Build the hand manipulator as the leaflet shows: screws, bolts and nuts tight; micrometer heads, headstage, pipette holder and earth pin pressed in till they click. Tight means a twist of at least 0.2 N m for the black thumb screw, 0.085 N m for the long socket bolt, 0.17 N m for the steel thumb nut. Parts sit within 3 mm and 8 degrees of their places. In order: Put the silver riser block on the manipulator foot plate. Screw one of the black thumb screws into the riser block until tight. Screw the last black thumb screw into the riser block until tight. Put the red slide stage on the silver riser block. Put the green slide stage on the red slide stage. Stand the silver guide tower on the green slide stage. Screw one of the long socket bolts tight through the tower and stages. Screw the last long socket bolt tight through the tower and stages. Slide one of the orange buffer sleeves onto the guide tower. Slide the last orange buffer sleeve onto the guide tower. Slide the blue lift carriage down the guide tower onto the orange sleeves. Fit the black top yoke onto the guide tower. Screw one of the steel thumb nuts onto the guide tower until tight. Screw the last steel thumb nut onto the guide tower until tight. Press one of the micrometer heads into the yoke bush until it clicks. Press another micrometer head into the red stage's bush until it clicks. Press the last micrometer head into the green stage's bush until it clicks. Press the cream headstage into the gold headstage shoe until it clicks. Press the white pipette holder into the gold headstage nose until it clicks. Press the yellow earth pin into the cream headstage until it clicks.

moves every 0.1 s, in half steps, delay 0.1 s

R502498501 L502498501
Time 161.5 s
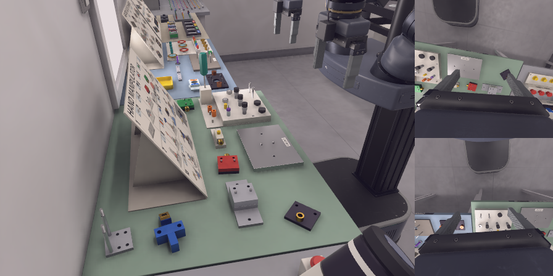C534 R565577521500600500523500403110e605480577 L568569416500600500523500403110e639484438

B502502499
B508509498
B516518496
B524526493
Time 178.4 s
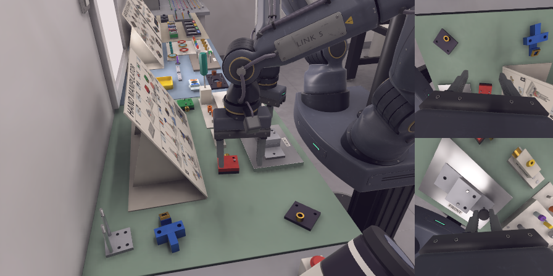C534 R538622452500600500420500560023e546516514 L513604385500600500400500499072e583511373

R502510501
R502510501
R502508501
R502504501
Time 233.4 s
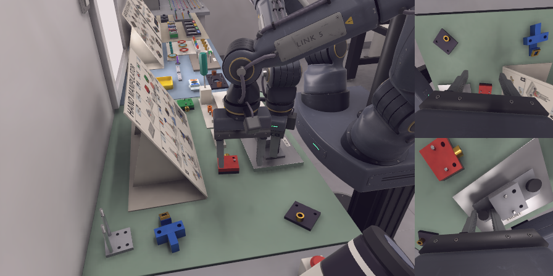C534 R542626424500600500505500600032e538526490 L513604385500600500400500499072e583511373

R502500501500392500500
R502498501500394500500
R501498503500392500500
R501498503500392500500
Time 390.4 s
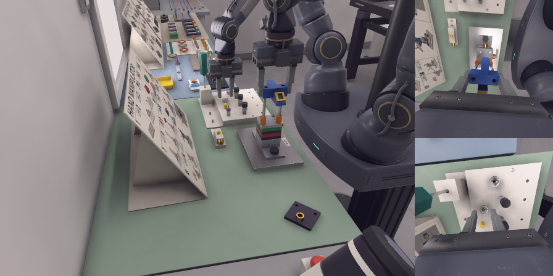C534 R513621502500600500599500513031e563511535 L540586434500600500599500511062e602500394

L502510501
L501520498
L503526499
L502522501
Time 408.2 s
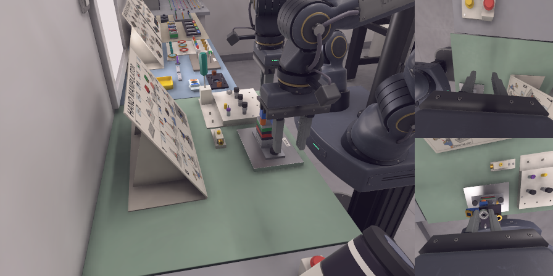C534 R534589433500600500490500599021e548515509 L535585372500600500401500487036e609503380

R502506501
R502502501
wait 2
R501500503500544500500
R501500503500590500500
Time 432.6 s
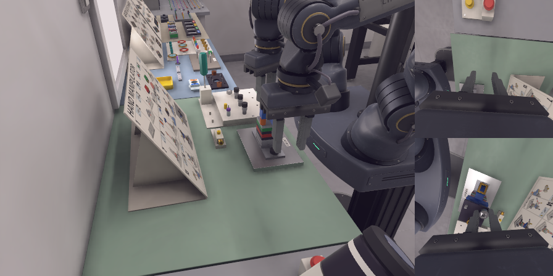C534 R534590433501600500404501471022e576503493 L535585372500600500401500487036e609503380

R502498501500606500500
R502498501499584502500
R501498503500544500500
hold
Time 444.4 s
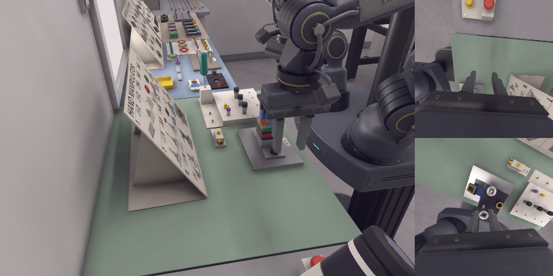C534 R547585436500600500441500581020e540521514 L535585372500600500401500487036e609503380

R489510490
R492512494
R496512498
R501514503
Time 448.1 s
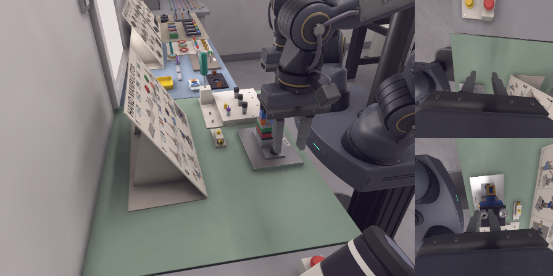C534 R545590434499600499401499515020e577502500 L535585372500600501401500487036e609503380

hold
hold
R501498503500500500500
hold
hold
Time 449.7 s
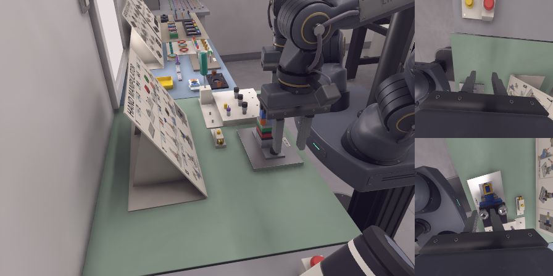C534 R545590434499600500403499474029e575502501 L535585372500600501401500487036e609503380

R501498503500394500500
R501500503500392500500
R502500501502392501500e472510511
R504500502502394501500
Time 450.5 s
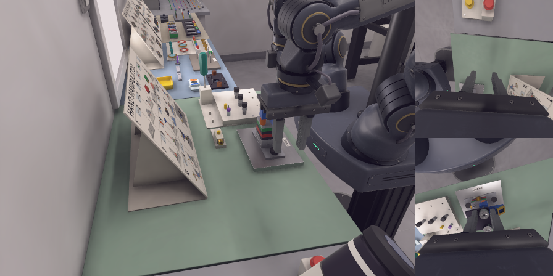C534 R545590434499600499518499402029e565505506 L535585372500600501401500487036e609503380

R502498501502392501500
R501498503500392500500
R503500504500392500500
R503500504502392501500
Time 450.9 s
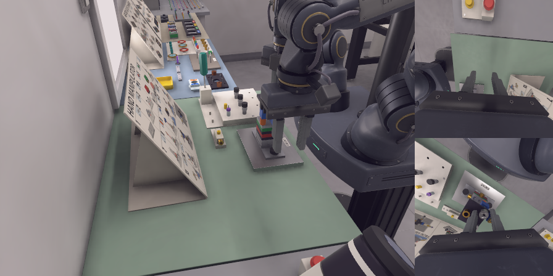C534 R545590434500600499589500454029e561507508 L535585372500600501401500487036e609503380

R502498501502394501500
R502498501500394500500e468516507
R502500501500394500500
R501500503502392501500
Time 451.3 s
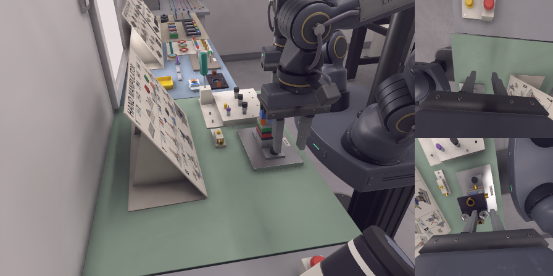C534 R545590434500600500595500530029e555510510 L535585372500600501401500487036e609503380

R502500501502390501500
R502498501500390500500
R502498501500392500500
R501500503500394500500e466526506
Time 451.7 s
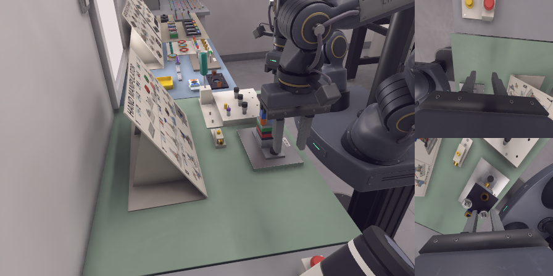C534 R545590434499600500544500590029e549514511 L535585372500600501401500487036e609503380

R501500503500394500500
R501498503500400500500
R504498502499436502500
R502500501499476502500
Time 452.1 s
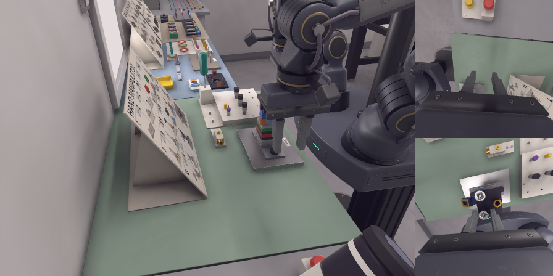C534 R545590435499600500480500598029e543519512 L535585372500600501401500487036e609503380

hold
R502498501500500500471
hold
hold
hold
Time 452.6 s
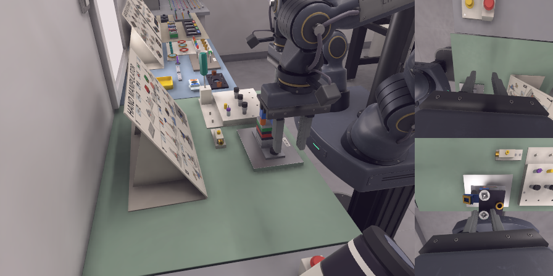C534 R545590434499600500478500598023e543519512 L535585372500600500401500487036e609503380

hold
hold
R501500503500508500500
R501500503500546500500
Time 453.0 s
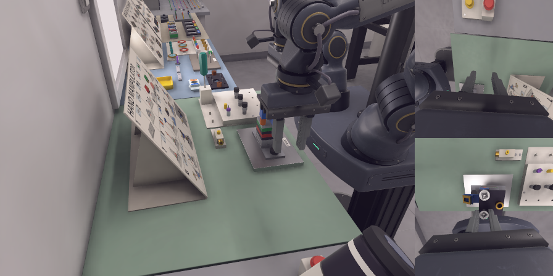C534 R545590434499600500478500598021e543519512 L535585372500600500401500487036e609503380

R501500503500588500500
R502500501500608500500e528478493
R502500501500612500500
R502500501498610499500
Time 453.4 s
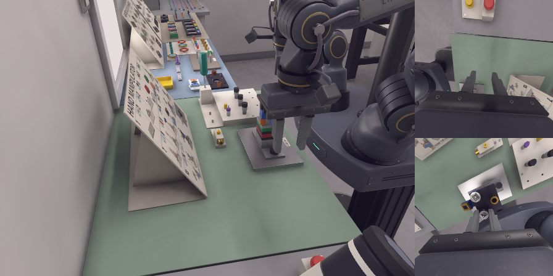C534 R545590434499600500541500591021e549514511 L535585372500600500401500487036e609503380

R502500501498610499500
R502500501500612500500
R502500501500612500500
R502500501500614500500
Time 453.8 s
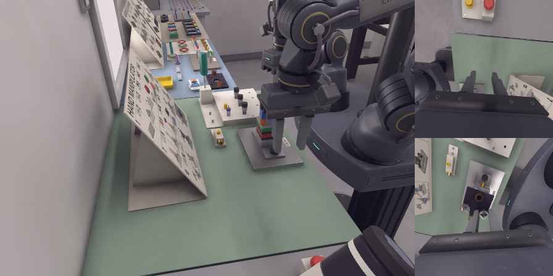C534 R545590434500600500598500522021e556510509 L535585372500600500401500487036e609503380

R502500501497612501500
R502500501497610501500
R502500501500612500500e519490493
R502500501500612500500
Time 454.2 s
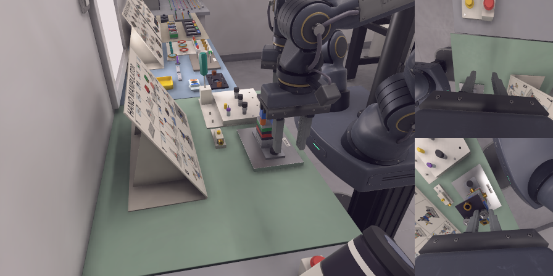C534 R545590434500600500582500443021e561507507 L535585372500600500401500487036e609503380

R502498501498612499500
R502498501498612499500
R502498501498612499500
R502498501499610502500
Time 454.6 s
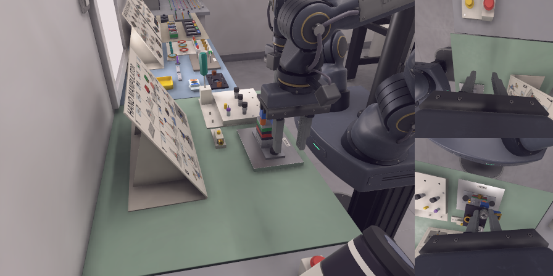C534 R545590434500600500523500403021e566505505 L535585372500600500401500487036e609503380

R502498501499612502500
R502498501498612499500
R501498503498612499500
R501498503497612501500
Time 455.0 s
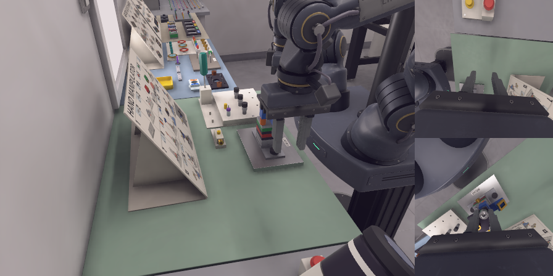C534 R545590434500600500436500423021e571503503 L535585372500600500401500487036e609503380

R501498503499612502500
R501498503499610502500
R501498503499604502500
R501498503499566502500
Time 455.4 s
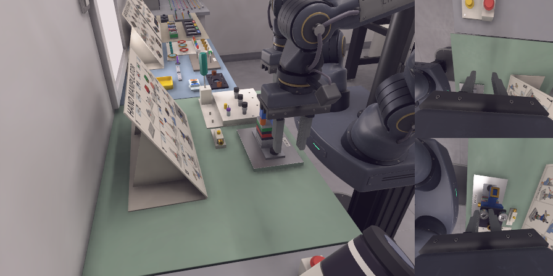C534 R545590434499600500400499494021e576502501 L535585372500600501401500487036e609503380

R501498503500524500500
hold
hold
R501498503500500500510
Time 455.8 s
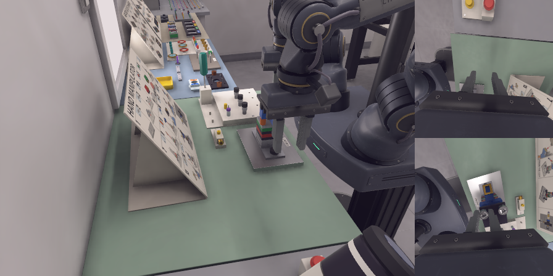C534 R545590434499600500400499504021e576502500 L535585372500600501401500487036e609503380

R501498503500500500508
hold
hold
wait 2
R504500502499492502500
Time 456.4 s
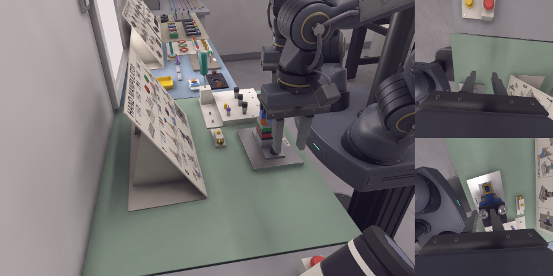C534 R545590435499600500400499504029e576502500 L535585372500600501401500487036e609503380

R504500502499454502500
R502498501500412500500e477506511
R502498501502392501500
R501500503502386501500
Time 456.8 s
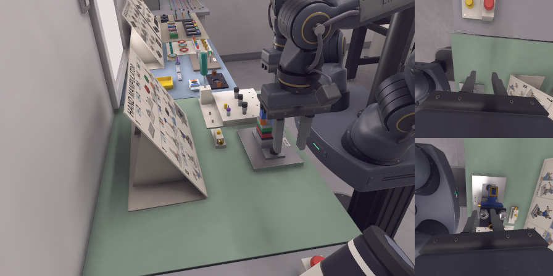C534 R545590434499600499412499453029e573502502 L535585372500600501401500487036e609503380

R504500502500388500500
R504498502501388498500
R501498503502388501500
R501500503502386501500
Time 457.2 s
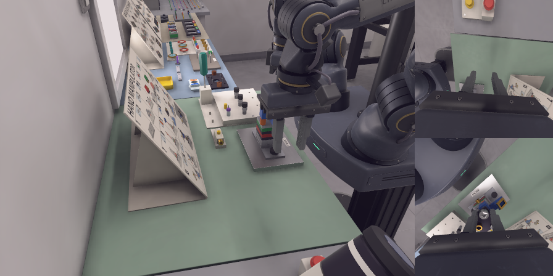C534 R545590434499600500486500401029e569504504 L535585372500600501401500487036e609503380

R502500501500390500500
R502498501500388500500
R501498503500388500500
R501498503502388501500e471514510
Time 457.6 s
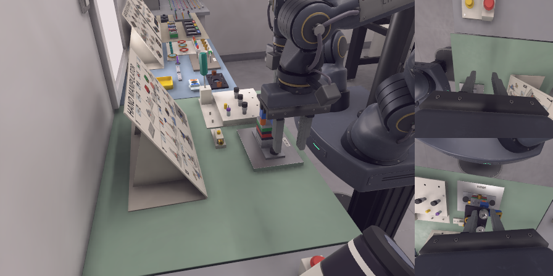C534 R545590434500600499555500416029e564506507 L535585372500600501401500487036e609503380

R502500501502388501500
R502500501500390500500
R502498501500390500500
R504498502502388501500
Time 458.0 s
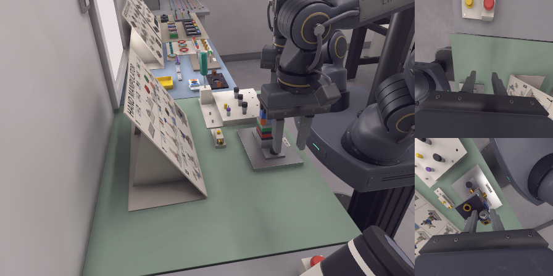C534 R545590434500600500600500494029e558509509 L535585372500600501401500487036e609503380

R501500503502390501500
R501500503500388500500
R502500501500388500500
R502498501500388500500e465522508
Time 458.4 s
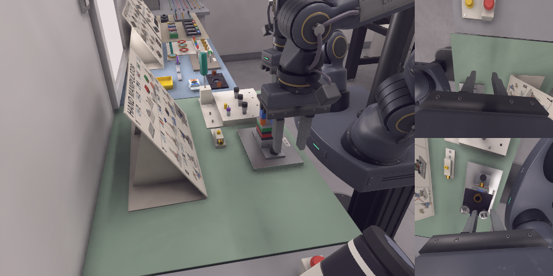C534 R545590434500600500578500562029e552512510 L535585372500600501401500487036e609503380

R502498501500388500500
R501500503500390500500
R503500504501386503500
R502498501501396503500
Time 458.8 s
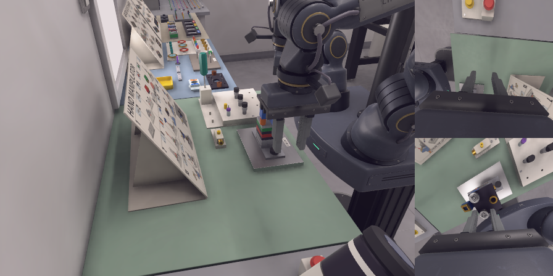C534 R545590435499600500508500600029e545517511 L535585372500600501401500487036e609503380

R502500501500434500500
R502500501500476500500
R503500504500496500500
R504498502500500500471
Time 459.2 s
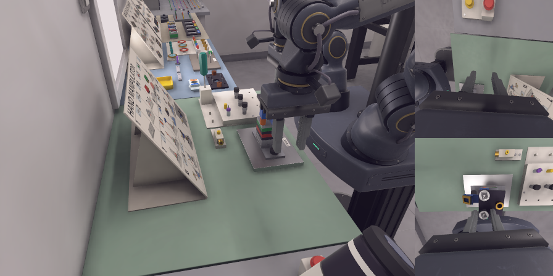C534 R545590434499600500478500598029e543519512 L535585372500600501401500487036e609503380

hold
hold
hold
R501500503500508500500
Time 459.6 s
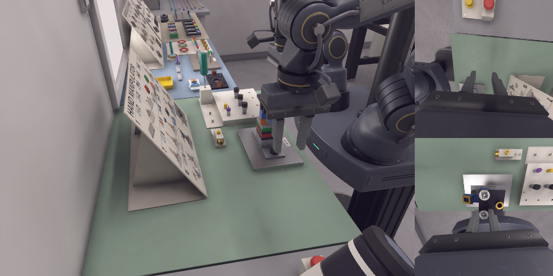C534 R545590434499600500478500598020e543519512 L535585372500600500401500487036e609503380

R501500503500546500500e507494499
R501500503500588500500
R501500503498608499500
R501500503498610499500
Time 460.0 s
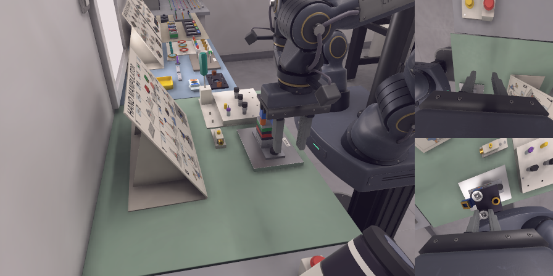C534 R545590434500600500541500591020e547515511 L535585372500600501401500487036e609503380

R501500503500612500500
R501500503500610500500
R501498503500614500500
R501498503500612500500
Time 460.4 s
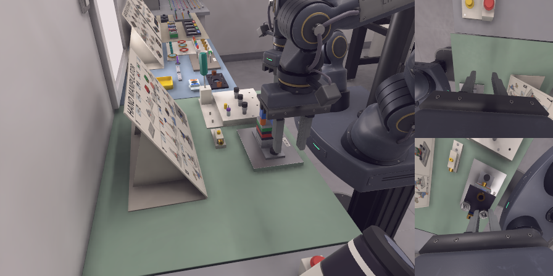C534 R545590434500600500591500541020e554511509 L535585372500600501401500487036e609503380

R501498503500612500500
R501498503500612500500
R501498503500610500500e520490494
R501498503500612500500
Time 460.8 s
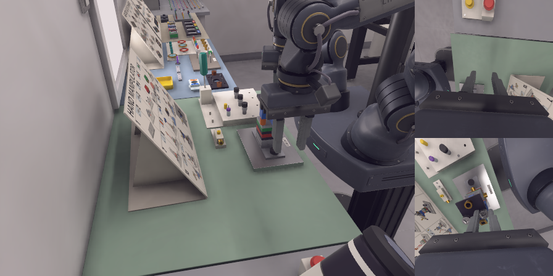C534 R545590434500600500587500451020e560508508 L535585372500600501401500487036e609503380

R501498503499614502500
R501498503499610502500
R503498504497612501500
R504498502498610499500
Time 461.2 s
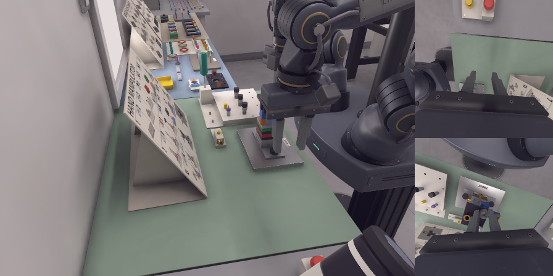C534 R545590434499600500534500406020e565505506 L535585372500600501401500487036e609503380

R502498501498614499500
R502498501498612499500
R502498501498612499500
R502498501500614500500
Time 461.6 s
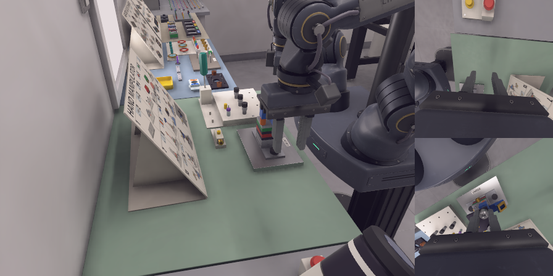C534 R545590434500600500453500412020e570503504 L535585372500600500401500487036e609503380

R502498501499612502500
R502498501499610502500
R502498501497612501500
R502498501497604501500e513496495
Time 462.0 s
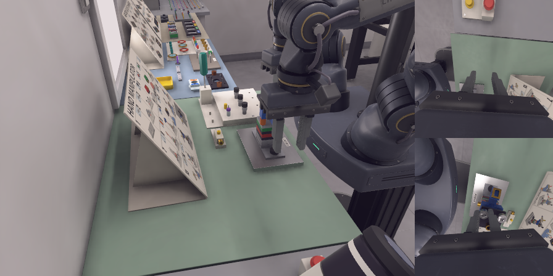C534 R545590434499600500403499474020e575502501 L535585372500600500401500487036e609503380

R502498501499568502500
hold
hold
R502498501499500502500
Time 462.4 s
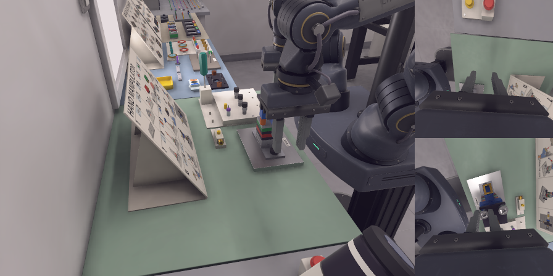C534 R545590434499600500400499504020e576502501 L535585372500600500401500487036e609503380

hold
R502498501500500500510
R502498501500500500509
hold
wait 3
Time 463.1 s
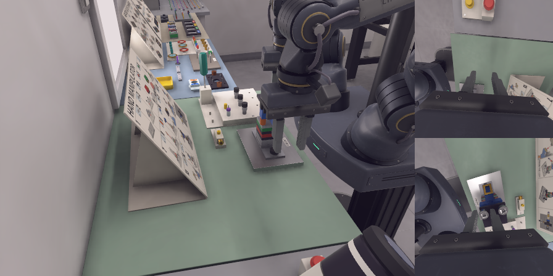C534 R545590434499600500400499504029e576502501 L535585372500600501401500487036e609503380

R501498503500492500500
R501498503500454500500
R501500503500412500500
R501500503500394500500
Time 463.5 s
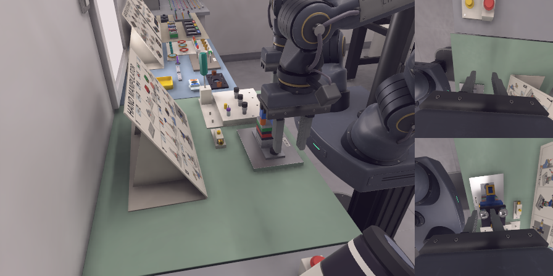C534 R545590434499600500407499462029e574502502 L535585372500600501401500487036e609503380

R504500502500390500500
R504498502500388500500
R501498503501388503500
R501498503499388502500
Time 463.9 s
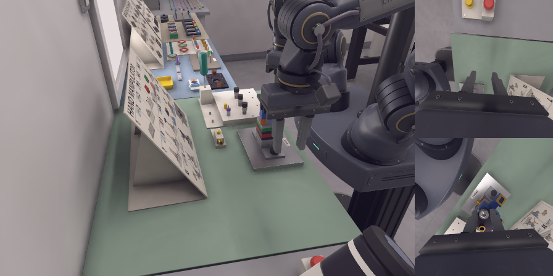C534 R545590434499600499466499406029e570503504 L535585372500600501401500487036e609503380

R502500501500388500500
R502500501502388501500
R502500501502390501500
R501498503502390501500
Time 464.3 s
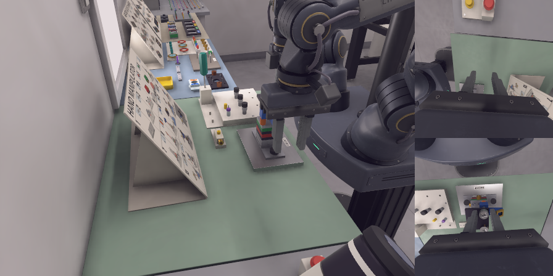C534 R545590434499600499536500407029e565505506 L535585372500600501401500487036e609503380

R501498503500388500500
R502498501500388500500e469514510
R502500501502390501500
R502500501502388501500
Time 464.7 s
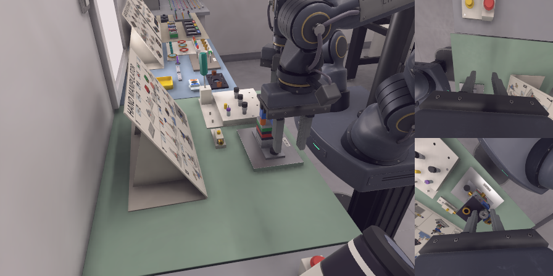C534 R545590434499600500597501474029e559508508 L535585372500600501401500487036e609503380

R504498502500390500500
R503498504500388500500
R501500503502390501500
R502500501502386501500
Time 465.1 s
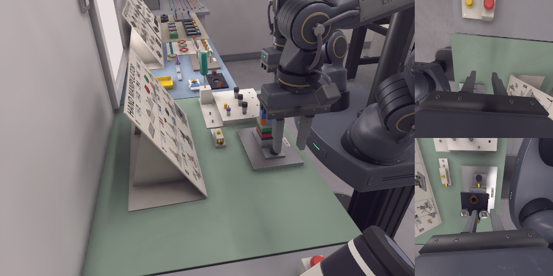C534 R545590435500600500590500545029e554511510 L535585372500600501401500487036e609503380

R502500501500388500500
R501498503500386500500e464526510
R501500503500388500500
R502500501502390501500
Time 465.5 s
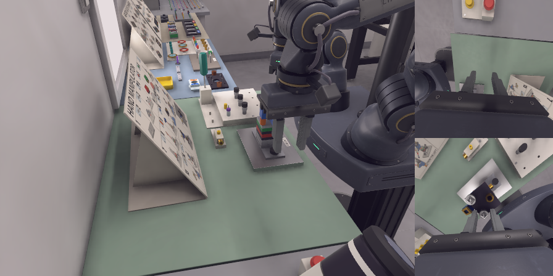C534 R545590434500600500528500596029e547516511 L535585372500600501401500487036e609503380

R502498501502394501500
R502498501500432500500
hold
hold
